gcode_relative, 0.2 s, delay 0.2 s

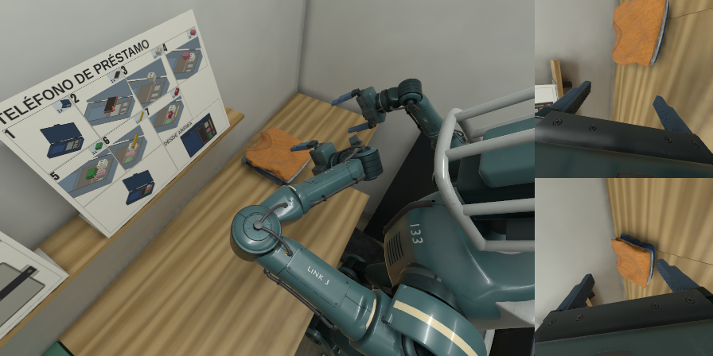R 449 -313 239, 73 22 -64, -62 -18 -77, 110. L 429 -44 239, 75 -7 -65, -65 6 -76, 110. Base. Camera 197 418 825, 39 -48 -79, -78 -63 0

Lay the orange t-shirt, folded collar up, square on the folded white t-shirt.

T1 G91 G1 X0.0 Y0.0 Z0.0 A0.1 B0.3 C0.0 S109.8
T2 G91 G1 X0.3 Y0.8 Z0.6
